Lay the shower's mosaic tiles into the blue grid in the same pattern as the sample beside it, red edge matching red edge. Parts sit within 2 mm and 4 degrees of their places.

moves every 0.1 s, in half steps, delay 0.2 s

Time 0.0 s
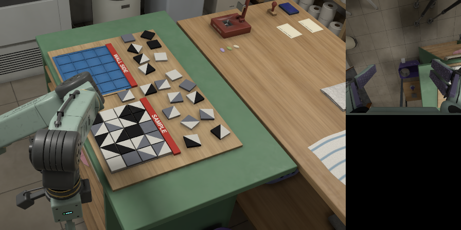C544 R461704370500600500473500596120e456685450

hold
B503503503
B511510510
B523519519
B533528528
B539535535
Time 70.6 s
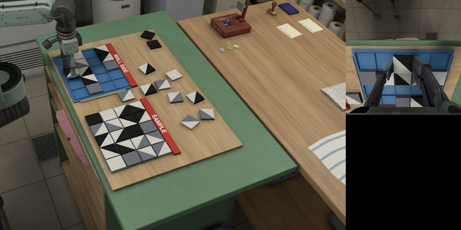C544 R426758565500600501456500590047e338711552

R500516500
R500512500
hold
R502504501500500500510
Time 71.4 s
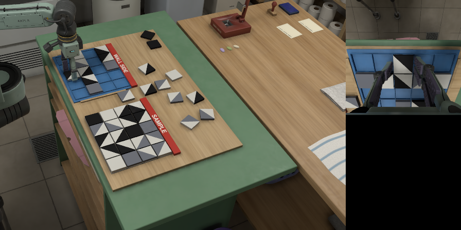C544 R427762565500600500456500590056e338713553

hold
R500498500
R500488500
R503478500
R515472494500502500500
R533472488500504500500
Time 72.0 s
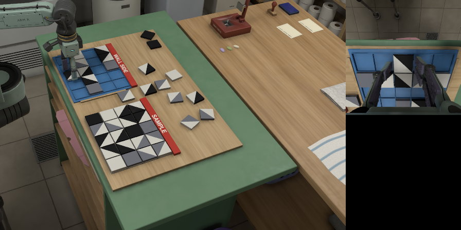C544 R427759565500600500456500590056e338712553

R558478480500506500500e553472530
R577486475500508500500e572470538
R593492468500508500500e590476545
R603496465498508499500e601478544
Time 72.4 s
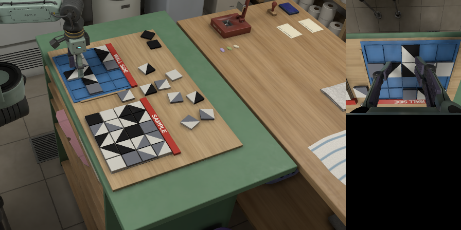C544 R438755561500600500460500592056e349707559

R608498462498510499500e611478539
R608498462500510500500
R607500464500510500500
R607500464500510497500
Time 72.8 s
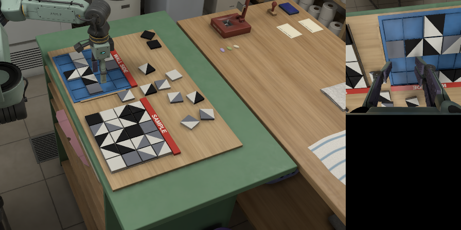C544 R460754553499600500466500594056e372702567

R608500462500510497500e613488507
R608500462501510498500
R607500464501510498500
R609500465500510497500
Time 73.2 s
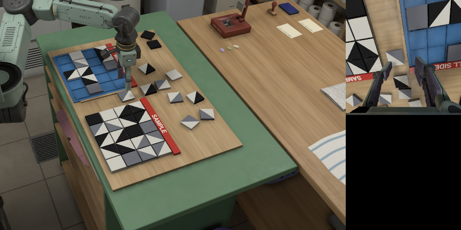C544 R483754545499600500473500596056e397700569

R607500464500510497500e607500479
R610500463501510498500e609498470
R610500463501510498500e607502464
R609502465500510497500e603508460
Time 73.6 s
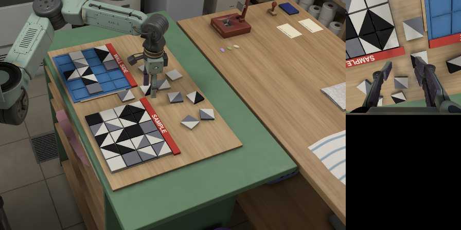C544 R506754537499600500481500598056e421701565

R607502464500510497500e600512453
R607506464501510498500e601512443
R602512467501510498500e593516439
R599518470500510497500e585518437
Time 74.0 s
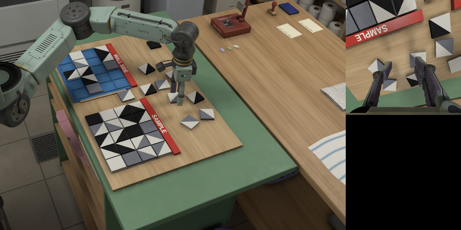C544 R529754529499600500488500599056e443703554

R581520476500508497500
R565516481501506498500
R540512489
R522510495501502498500
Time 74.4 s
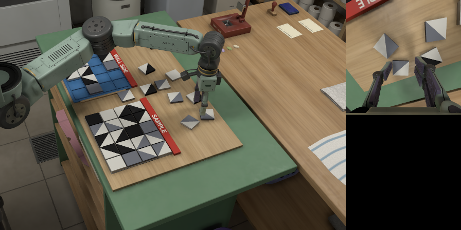C544 R547758523499600499494500600056e459706541

hold
R503502503
hold
R500500500
